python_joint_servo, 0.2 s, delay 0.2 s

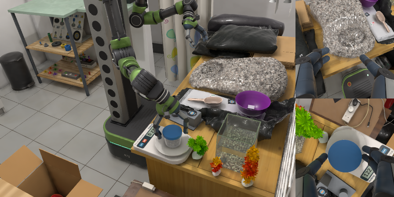R joints 43 16 90 39 -81 105, 532 -548 784, 17 -16 -97, -86 -50 -7, 85, tips 0 -52 146, 12 51 147, -12 50 147. L joints 13 -25 135 57 -101 52, 392 140 851, 61 -28 -74, -43 -90 0, 75, tips 0 47 146, 12 -45 147, -12 -45 147. Torso joints 548. Base. Camera 880 -1224 1504, -44 68 -58, 87 48 -10
right.servo_j([0.750, 0.279, 1.568, 0.674, -1.406, 1.831])
right.gripper.move(0.085)
right.move_thumb(0.000, -0.052, 0.146)
right.move_index(0.012, 0.051, 0.147)
right.move_middle(-0.012, 0.050, 0.147)
left.servo_j([0.226, -0.434, 2.357, 0.993, -1.761, 0.915])
left.gripper.move(0.075)
left.move_thumb(0.000, 0.047, 0.146)
left.move_index(0.012, -0.045, 0.147)
left.move_middle(-0.012, -0.045, 0.147)
torso.move(0.548)
base.move(0.000, 0.000, 0.000)

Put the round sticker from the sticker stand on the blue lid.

right.servo_j([0.750, 0.292, 1.623, 0.668, -1.459, 1.874])
right.gripper.move(0.086)
right.move_thumb(0.000, -0.053, 0.146)
right.move_middle(-0.012, 0.051, 0.147)
left.move_thumb(0.000, 0.046, 0.146)
left.move_index(0.012, -0.045, 0.146)
left.move_middle(-0.012, -0.046, 0.147)
